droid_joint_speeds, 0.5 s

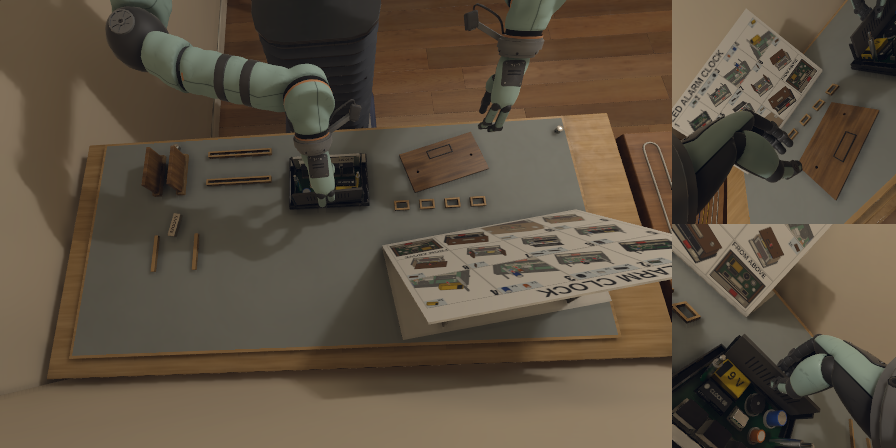R joints 85 28 -73 85 70 -91 104, 583 11 82, 0 0 -100, 100 3 0, 1, tips 12 33 104, 18 46 105, 3 47 105. L joints 87 99 -90 128 72 -53 75, 466 322 135, 0 0 -100, -100 8 0, 21, tips 13 -23 105, 18 -56 106, 3 -56 105. Torso joints 215. Base. Camera 813 46 682, -27 -3 -96, 5 100 -5

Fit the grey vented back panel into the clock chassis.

[0.04, -0.06, -0.03, -0.04, 0.04, -0.14, 0.12, 1.00, 0.000, 0.000, 0.000, 0.000, 0.000, 0.000, 0.000, 0.000, 0.000, 0.00, 0.00, 0.00, 0.00, 0.00, 0.00, 0.00, 0.75, 0.000, 0.000, 0.000, 0.000, 0.000, 0.000, 0.000, 0.000, 0.000, 0.000, 0.000, 0.000, 0.000]
